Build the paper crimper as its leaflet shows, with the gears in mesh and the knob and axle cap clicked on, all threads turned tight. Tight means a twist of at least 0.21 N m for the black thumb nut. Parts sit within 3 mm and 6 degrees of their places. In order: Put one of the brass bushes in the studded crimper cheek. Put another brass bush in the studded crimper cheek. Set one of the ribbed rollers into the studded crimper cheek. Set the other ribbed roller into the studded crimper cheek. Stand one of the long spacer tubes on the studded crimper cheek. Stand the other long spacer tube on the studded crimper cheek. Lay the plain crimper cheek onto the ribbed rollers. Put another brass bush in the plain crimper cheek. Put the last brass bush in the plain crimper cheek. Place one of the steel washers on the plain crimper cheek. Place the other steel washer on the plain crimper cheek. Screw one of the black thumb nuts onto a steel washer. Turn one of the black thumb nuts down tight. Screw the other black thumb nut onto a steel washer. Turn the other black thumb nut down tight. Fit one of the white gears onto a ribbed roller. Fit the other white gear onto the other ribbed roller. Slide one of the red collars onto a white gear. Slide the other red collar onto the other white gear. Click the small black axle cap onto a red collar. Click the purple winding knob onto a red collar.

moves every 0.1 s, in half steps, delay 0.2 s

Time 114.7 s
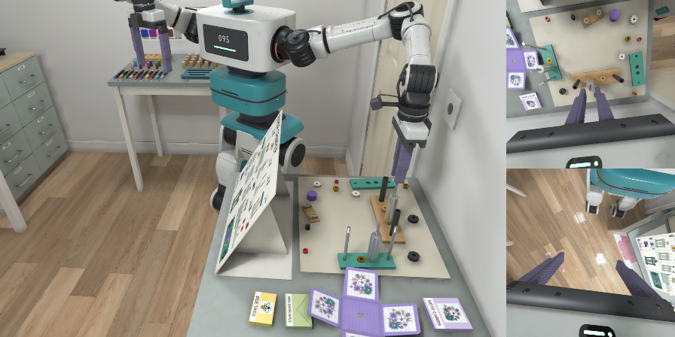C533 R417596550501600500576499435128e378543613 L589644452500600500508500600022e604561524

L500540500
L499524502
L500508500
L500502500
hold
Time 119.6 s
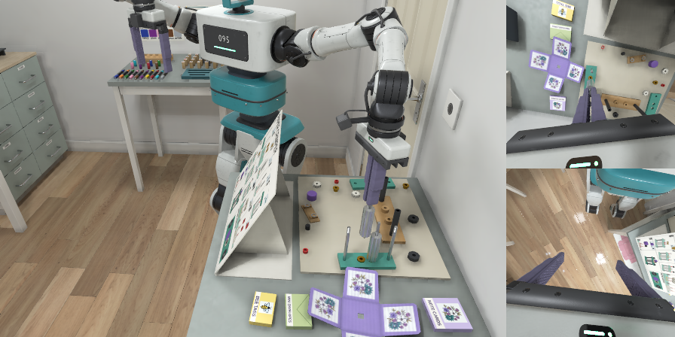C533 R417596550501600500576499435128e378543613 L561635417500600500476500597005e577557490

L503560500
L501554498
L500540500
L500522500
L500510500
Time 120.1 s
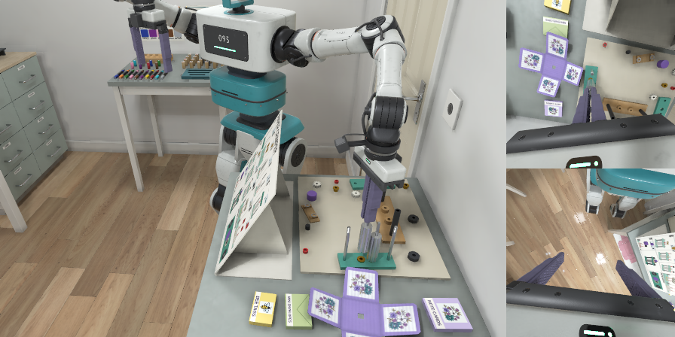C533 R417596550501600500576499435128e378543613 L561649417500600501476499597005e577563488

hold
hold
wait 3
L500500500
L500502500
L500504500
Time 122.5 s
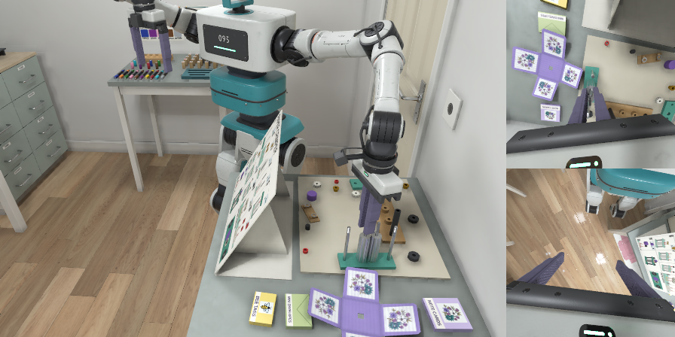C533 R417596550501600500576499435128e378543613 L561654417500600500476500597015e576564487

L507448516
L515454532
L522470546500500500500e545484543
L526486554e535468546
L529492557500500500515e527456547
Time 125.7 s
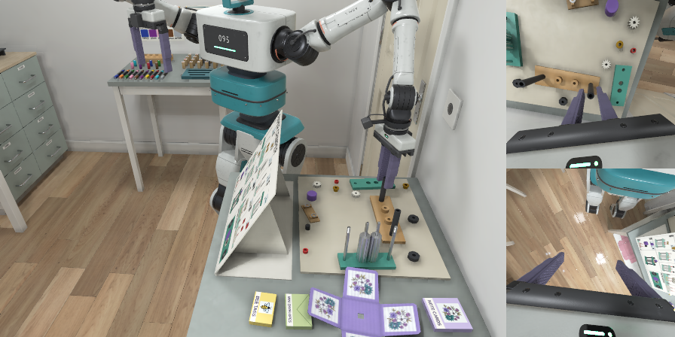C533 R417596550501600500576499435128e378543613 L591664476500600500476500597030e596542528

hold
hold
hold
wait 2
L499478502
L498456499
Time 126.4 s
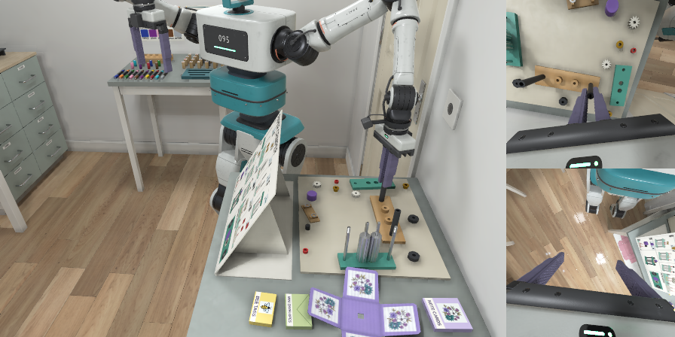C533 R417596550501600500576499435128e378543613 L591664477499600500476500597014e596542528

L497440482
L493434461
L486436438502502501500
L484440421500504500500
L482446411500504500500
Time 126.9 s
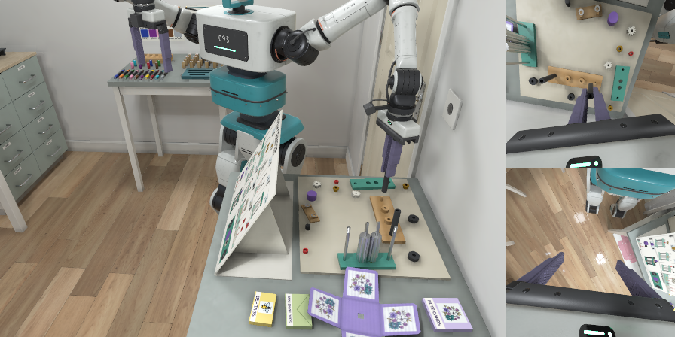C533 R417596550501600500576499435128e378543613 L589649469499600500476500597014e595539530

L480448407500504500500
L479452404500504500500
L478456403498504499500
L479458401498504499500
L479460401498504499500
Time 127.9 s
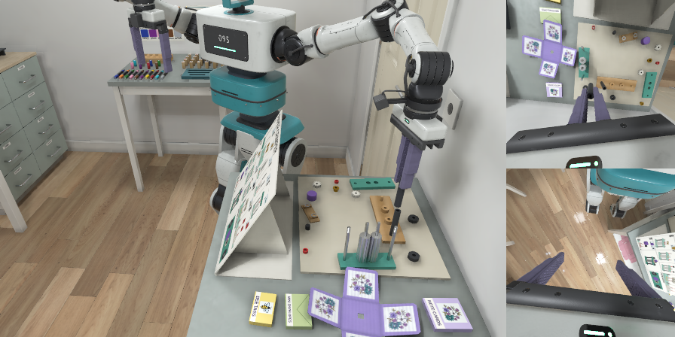C533 R417596550500600500576500435128e378543613 L579626420499600501483499599014e582555496

L495494481497502500500
hold
hold
hold
hold
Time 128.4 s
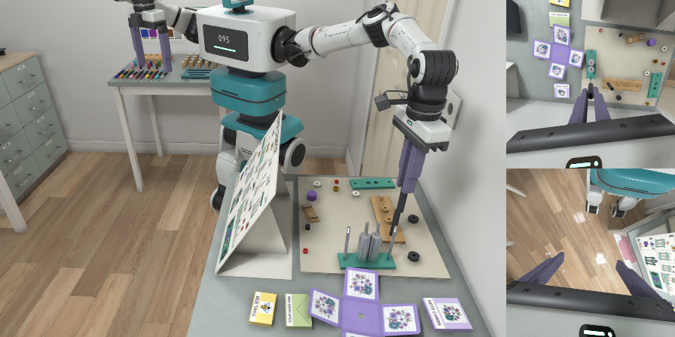C533 R417596550501600500576499435128e378543613 L578625417499600500484500599014e578555492

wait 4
L500518500
L500536500
L500546500
L500542500
L500532500
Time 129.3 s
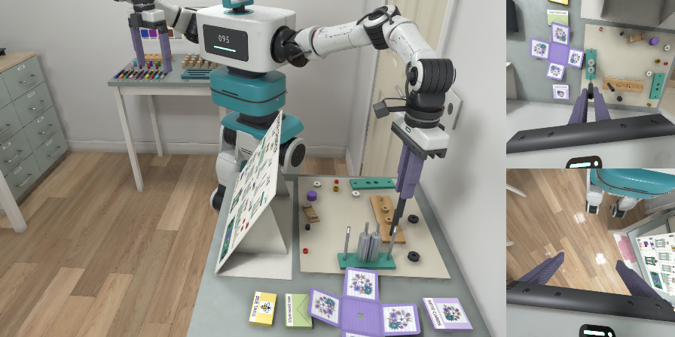C533 R417596550501600500576499435128e378543613 L578632417499600500484500599014e579558492

L498520499
L498516499
L500518500
L502532501
L500550500
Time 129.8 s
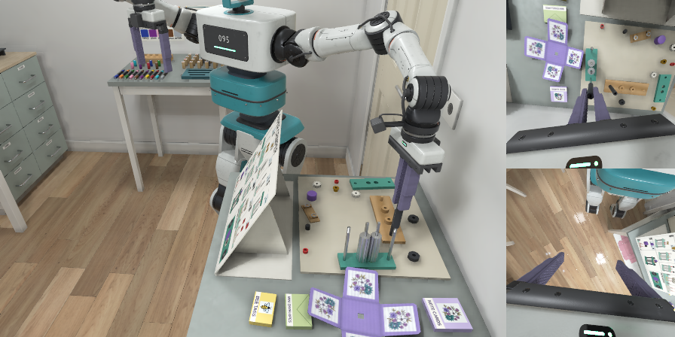C533 R417596550501600500576499435128e378543613 L578638417499600500484500599014e580560491

L500566500
L500576500
L500578500
L500574500
L500556500500500500500
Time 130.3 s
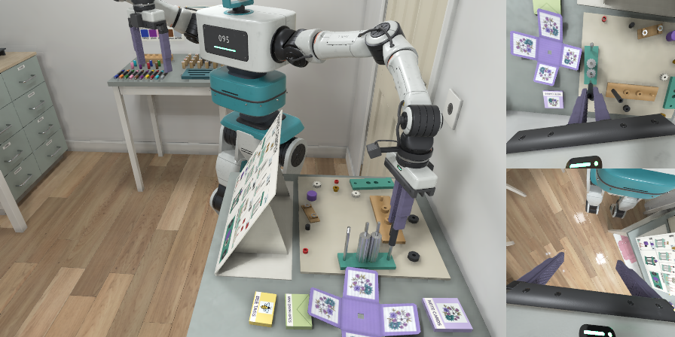C533 R417596550501600500576499435128e378543613 L578655417500600500484500599014e580567489

L500536500
L498518499
hold
hold
hold
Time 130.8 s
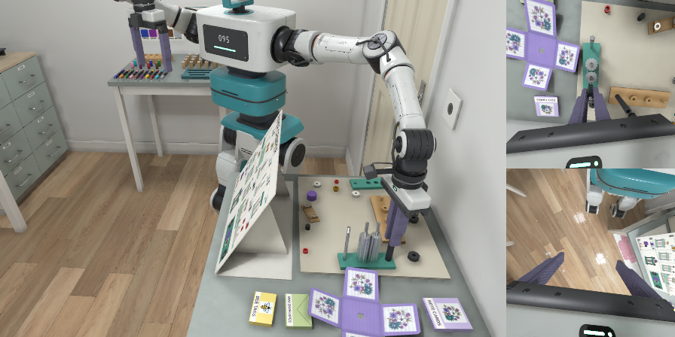C533 R417596550501600500576499435128e378543613 L578664417500600500484500599014e579571487

hold
L500500500500500500511
hold
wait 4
L500490500
L500472500
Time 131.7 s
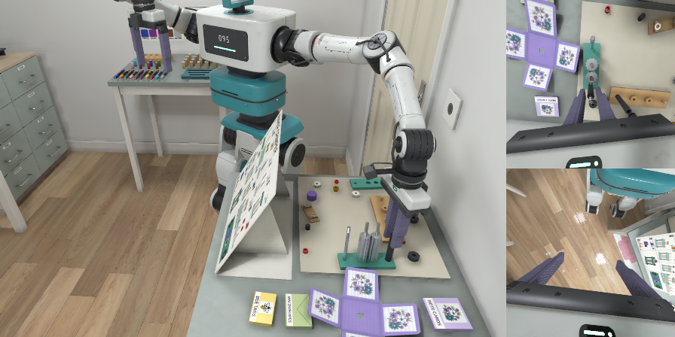C533 R417596550501600500576499435128e378543613 L578664417500600500484500599025e579571487

L500452503
L502434507
L507434516
L513450528e525470530
L517476542501500498505
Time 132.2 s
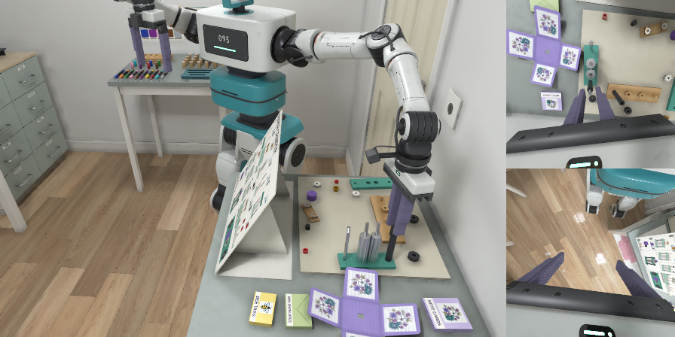C533 R417596550501600500576499435128e378543613 L579650419500600500484500599025e583565491

L522496553
L525512561
L528524564
L527530560
L519526543502500501500
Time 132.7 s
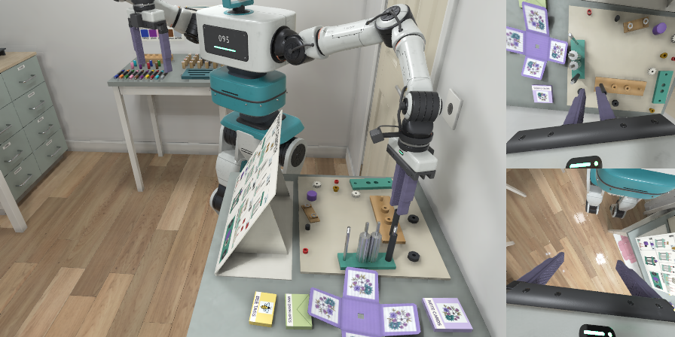C533 R417596550501600500576499435128e378543613 L585651433500600499484501599030e590556503

L512518527
L504510514
L502504504
L500502500
hold
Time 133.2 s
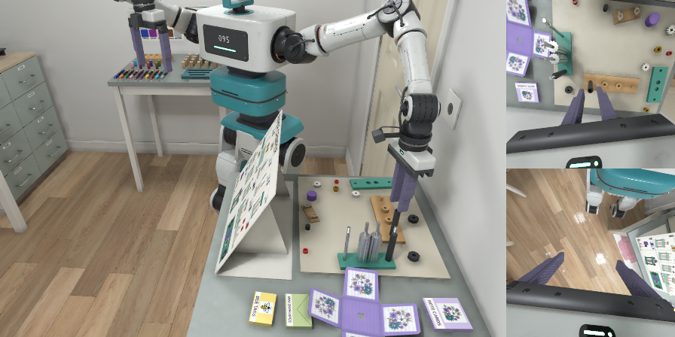C533 R417596550501600500576499435128e378543613 L588655439500600500484500599030e591553506

hold
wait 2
L500516500
L501534498
L501542498
L502538501
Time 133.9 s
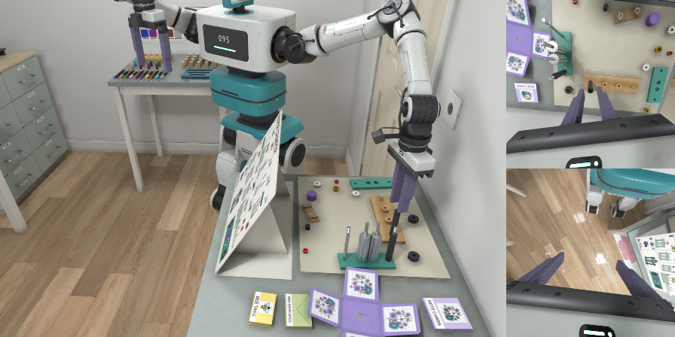C533 R417596550501600500576499435128e378543613 L587659439499600500484500599030e591555505

L500524500
L500510500
hold
hold
hold
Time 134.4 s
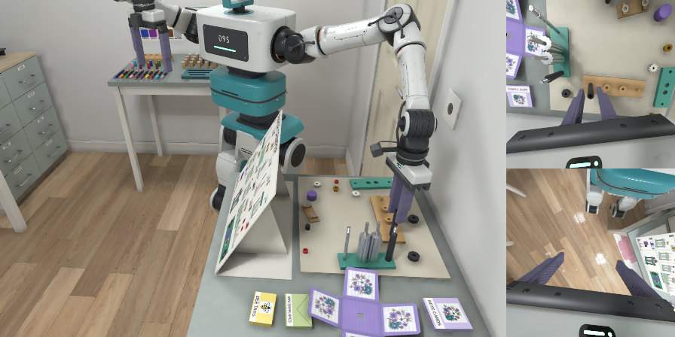C533 R417596550501600500576499435128e378543613 L588664439500600500484500599030e592558504

L500500500500500500479
hold
hold
hold
hold
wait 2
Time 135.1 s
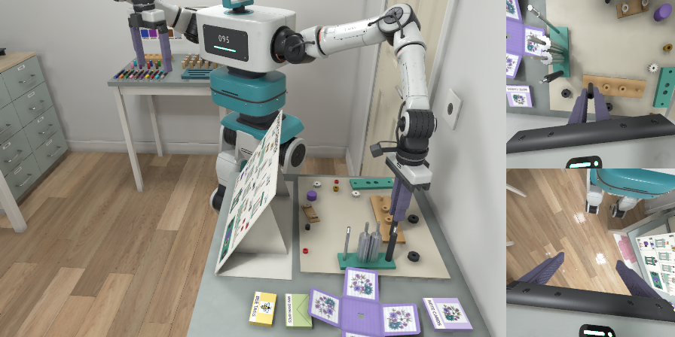C533 R417596550501600500576499435128e378543613 L588664439500600500484500599014e592558504

L500500500500500500494
L500500500500500500504
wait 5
L500478500
L498456499
L488432493
L477420487
L460418476
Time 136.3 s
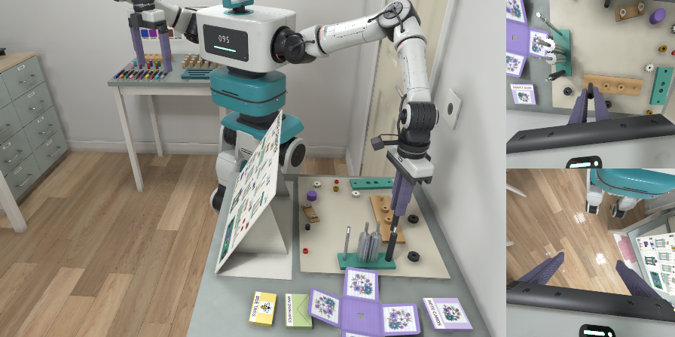C533 R417596550501600500576500435128e378543613 L586653438500600500484500599014e591554506

L447424468
L434434460
L428442458e466494465
L424448457e457492461
L422450453e448490459
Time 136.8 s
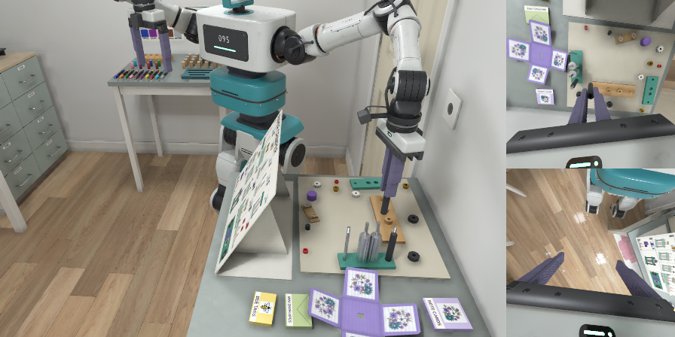C533 R417596550500600500576500435128e378543613 L572636430500600501484499599014e585551501

L424458454
L430464459
L448476469
L465486480
L483494489
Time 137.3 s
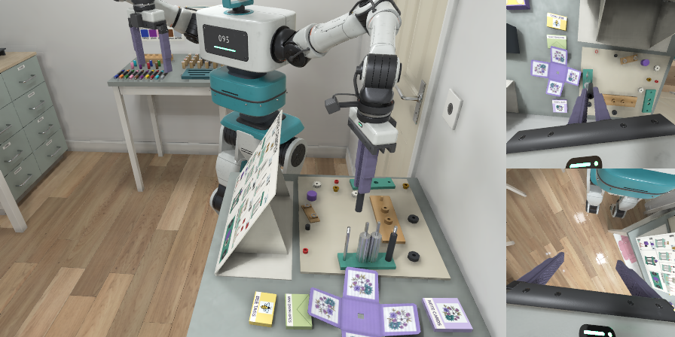C533 R417596550500600500576500435128e378543613 L553625419500600501484499599014e570548491

L494496495
L497498498
hold
hold
hold
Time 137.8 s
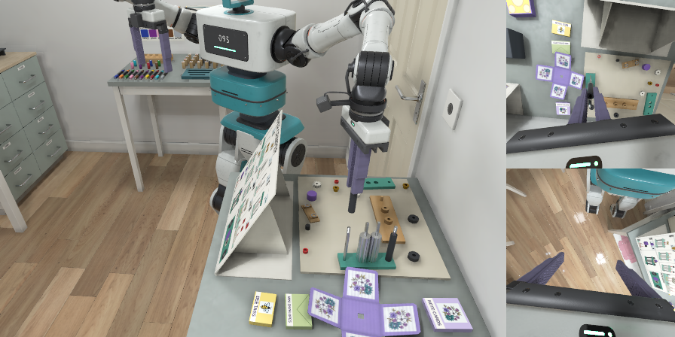C533 R417596550501600500576499435128e378543613 L551625417500600500484500599014e568548490

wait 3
L500518500
L502538501
L502546501
L500542500
L500532500
L500522500
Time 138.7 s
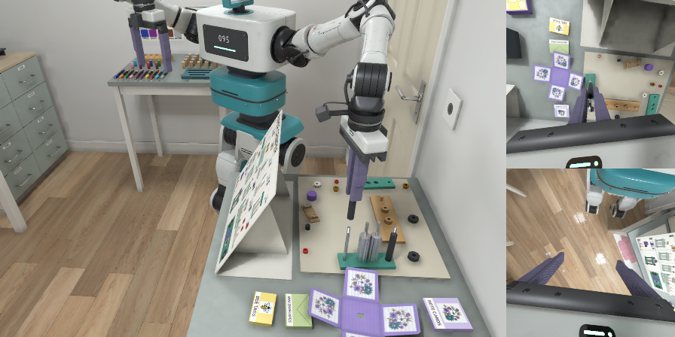C533 R417596550501600500576499435128e378543613 L551632418500600500484500599014e569551489

L500516500
L500518500
L500532500
L500550500
L500566500
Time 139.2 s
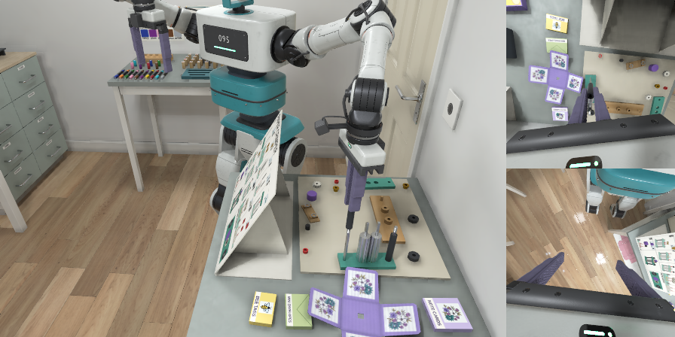C533 R417596550501600500576499435128e378543613 L551638417500600500484500599014e570553488

L500576500
L500578500
L500574500
L500556500
L500536500
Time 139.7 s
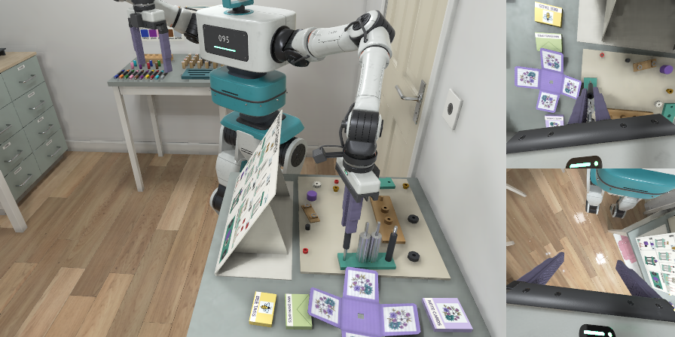C533 R417596550501600500576499435128e378543613 L551659418500600501484499599014e568561483

L500518500
hold
hold
L500500500500500500511
hold
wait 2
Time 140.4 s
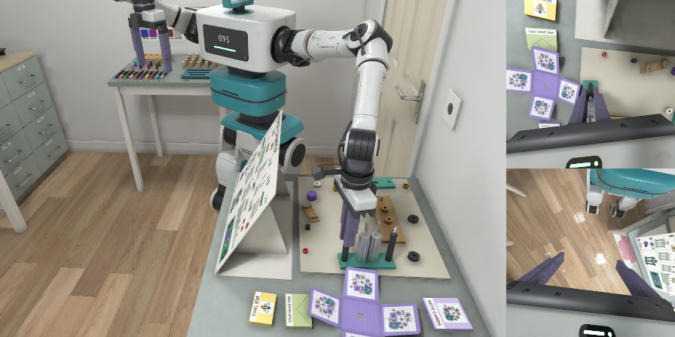C533 R417596550501600500576499435128e378543613 L551664418500600500484500599014e568563482

hold
hold
L500496500
L500480500
L500458500
L502436501
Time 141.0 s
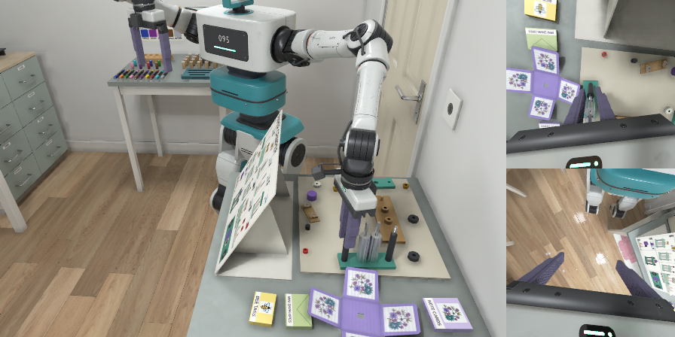C533 R417596550501600500576499435128e378543613 L551664418500600500484500599025e568562483

L504424508
L511434524
L520452542501502498500e536466539
L531472563501504498500e544460551
L540488581501504498539e550458563
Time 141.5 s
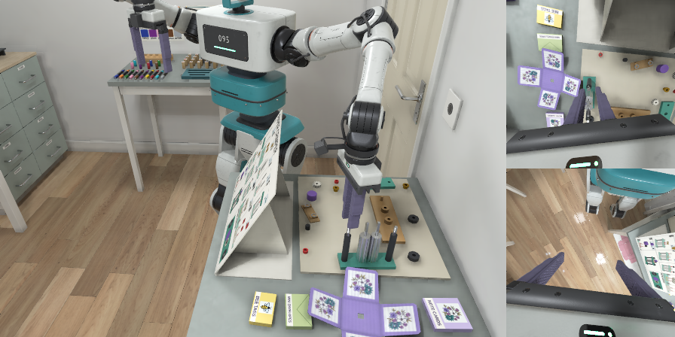C533 R417596550501600500576499435128e378543613 L552647421500600500484500599025e575554490

L543506591502504501500e547462566
L543518593502504501500
L544526592501504498500
L544530592501504498500
L543534591503504500500
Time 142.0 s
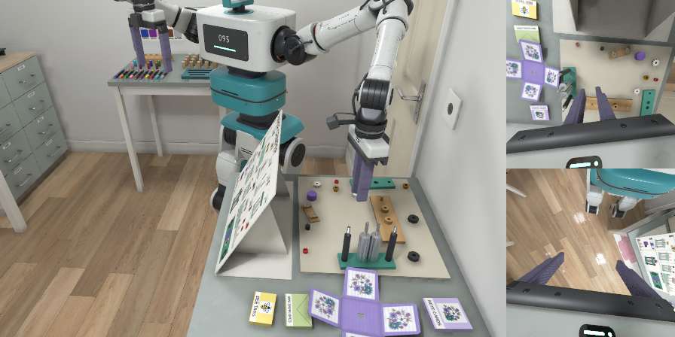C533 R417596550501600500576499435128e378543613 L564648446500600499489501599046e586543508

L542536588503504500500
L541538587503504500500
L541540587501504498500
L542542585500504500500
L541542584500504500500
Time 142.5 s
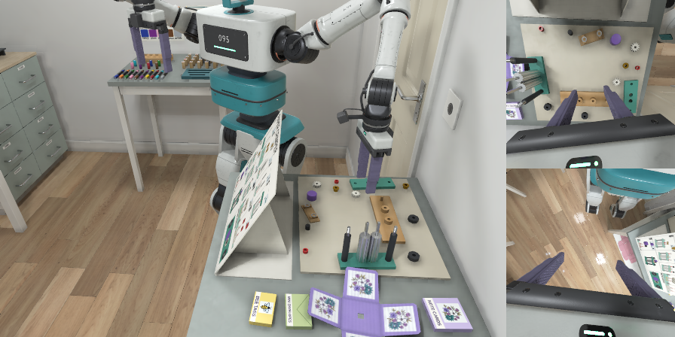C533 R417596550501600500576499435128e378543613 L574657468500600500492500600064e589537521

L539544585503504500500
L539546582503504500500
L537546576501504498500
L533542567
L523532552500502500500
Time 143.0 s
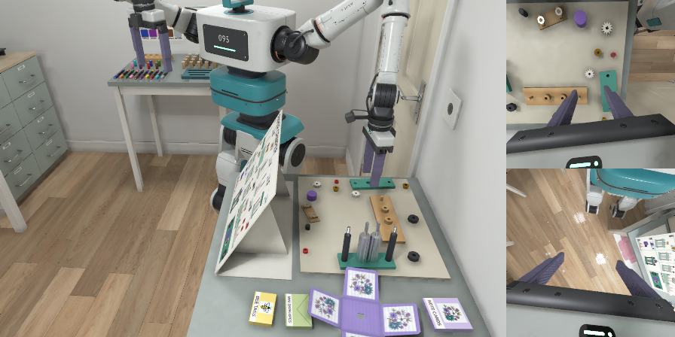C533 R417596550501600500576499435128e378543613 L586671493500600500497500600064e591536526

L515522532500502500500
L509512517
L505506507
hold
hold
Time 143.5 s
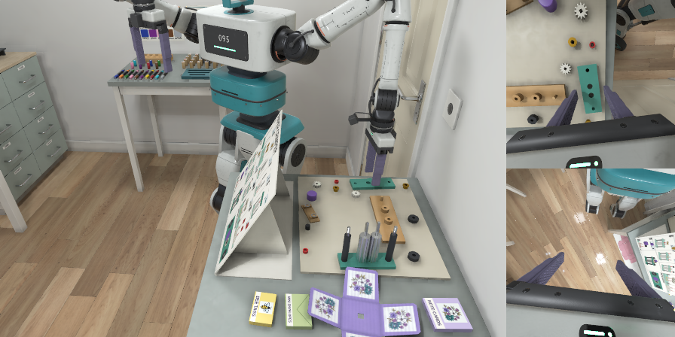C533 R417596550501600500576499435128e378543613 L590676501500600500498500600064e592537525

L500500500
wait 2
L501510498
L501520498
L501526498
L501524498
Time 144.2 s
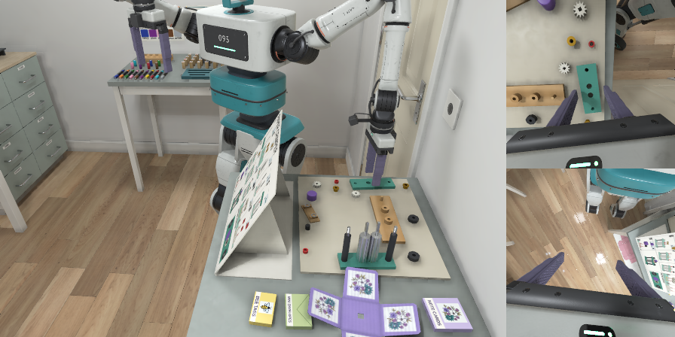C533 R417596550501600500576499435128e378543613 L590678501500600500498500600064e592539523

L501516498
hold
hold
L500500500500500500477
hold
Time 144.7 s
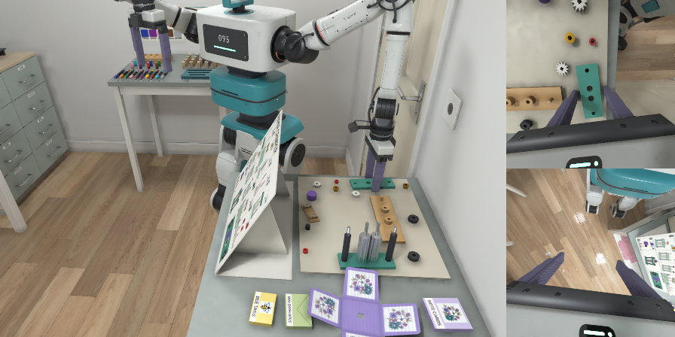C533 R417596550501600500576499435128e378543613 L590682500500600500498500600064e592542519

hold
hold
hold
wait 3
L498480496
L494460485
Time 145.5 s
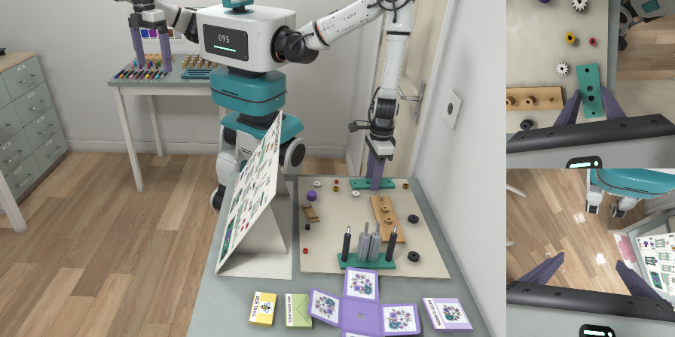C533 R417596550501600500576499435128e378543613 L590682500500600500498500600048e592542519

L486444460
L476438437500502500500
L471440418
L469448411
L467454407
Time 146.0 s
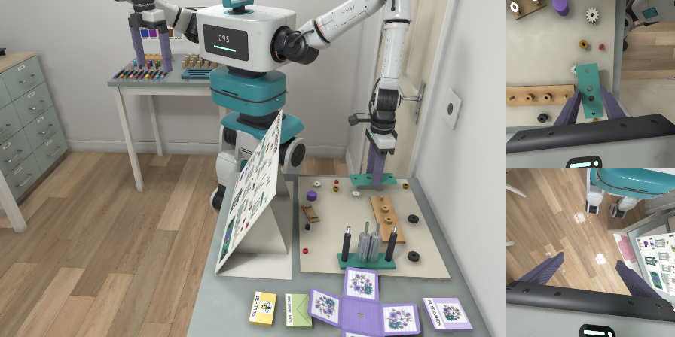C533 R417596550501600500576500435128e378543613 L586668488500600501498499600048e592537526

L467456407
L465458406499502502500
L465460406
L467462404497502500500
L467464404
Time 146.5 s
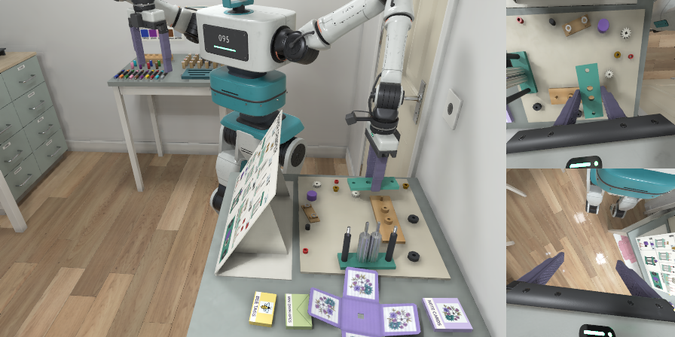C533 R417596550500600500576500435128e378543613 L577657462499600501499499600048e591541518

L467466404498502499500
L465466406
L466468408497502500500
L468470415e477540448
L477478436
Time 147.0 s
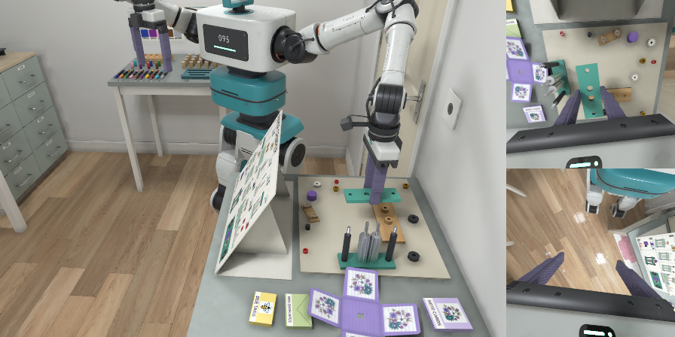C533 R417596550500600500576500435128e378543613 L568648437500600501501499600048e588553503

L483484458
L490490477
L496494489
L498496496
hold
